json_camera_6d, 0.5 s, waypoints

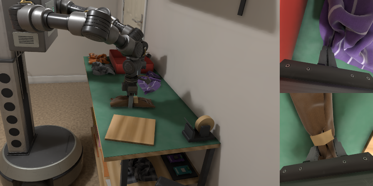R -54 52 1229, -9 89 45, 22 45 -87, 40. L -14 -105 1557, -9 89 45, 48 43 -77, 2. Base. Camera 608, 8 -89 -44
{"right": {"position": [-0.054, 0.052, 1.229], "rotation": [0.973, -0.022, 0.231, 0.215, 0.453, -0.865], "gripper": 0.040}, "left": {"position": [-0.014, -0.105, 1.557], "rotation": [0.874, -0.148, 0.462, 0.478, 0.431, -0.766], "gripper": 0.002}, "base": [0.000, 0.000, 0.000]}

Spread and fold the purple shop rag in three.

{"right": {"position": [-0.053, 0.053, 1.229], "rotation": [0.973, -0.021, 0.231, 0.215, 0.452, -0.866], "gripper": 0.050}, "left": {"position": [-0.015, -0.103, 1.557], "rotation": [0.874, -0.144, 0.463, 0.477, 0.429, -0.767], "gripper": 0.000}, "base": [0.000, 0.000, 0.000]}
